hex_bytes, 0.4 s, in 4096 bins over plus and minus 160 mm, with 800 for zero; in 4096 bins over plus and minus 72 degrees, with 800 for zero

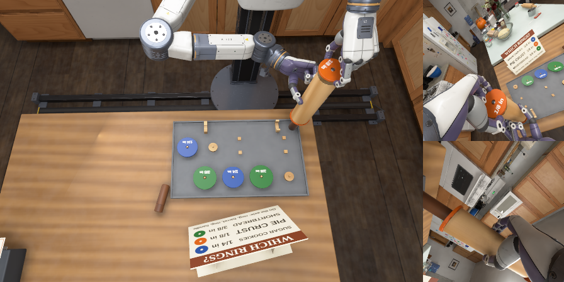R 290 669 385, 16 0 -99, 99 -1 16, 53, tips 15 13 124, 24 81 125, 6 81 125, -10 42 56, -22 42 51. L 288 528 380, -6 100 -1, -11 1 99, 40, tips 15 -9 118, 15 -83 118, 6 -45 63, -11 -43 56, -22 -42 51. Base. Camera 880, 0 94 35, 100 0 0

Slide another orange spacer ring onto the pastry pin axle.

8008008008008008009A18008008008008008008008008008008008008008008007FE7FB81E800800800BD77F28027FD8017FF7E3800800800800800800800800800800800800
